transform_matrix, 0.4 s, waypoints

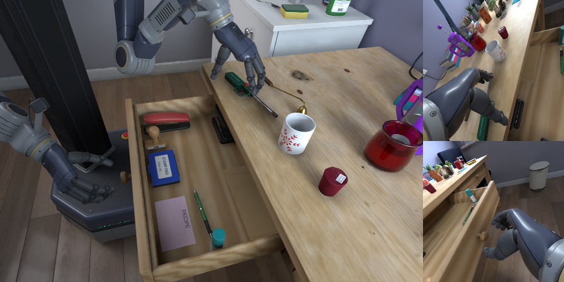R 340 -225 66, 54 62 -57, 71 -70 -9, 60, tips 15 9 124, 21 84 125, 4 84 125, -13 85 122, -28 87 109. L 504 92 213, 0 0 -100, -100 0 0, 96, tips 15 12 123, 21 -106 124, 4 -106 125, -13 -107 122, -28 -104 102. Camera 708 -432 572, -31 62 -72, 87 49 5
right matrix: 0.458 0.706 0.540 0.340 0.355 -0.702 0.617 -0.225 0.815 -0.091 -0.573 0.066; gripper: 0.060; thumb: 0.015 0.009 0.124; index: 0.021 0.084 0.125; middle: 0.004 0.084 0.125; ring: -0.013 0.085 0.122; little: -0.028 0.087 0.109
left matrix: 0.001 -1.000 -0.002 0.504 -1.000 -0.001 0.002 0.092 -0.002 0.002 -1.000 0.213; gripper: 0.096; thumb: 0.015 0.012 0.123; index: 0.021 -0.106 0.124; middle: 0.004 -0.106 0.125; ring: -0.013 -0.107 0.122; little: -0.028 -0.104 0.102

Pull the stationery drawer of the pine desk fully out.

right matrix: 0.458 0.706 0.540 0.320 0.356 -0.702 0.617 -0.245 0.815 -0.090 -0.573 0.098; ring: -0.012 0.085 0.122
left matrix: 0.001 -1.000 -0.001 0.504 -1.000 -0.001 0.001 0.092 -0.001 0.001 -1.000 0.212
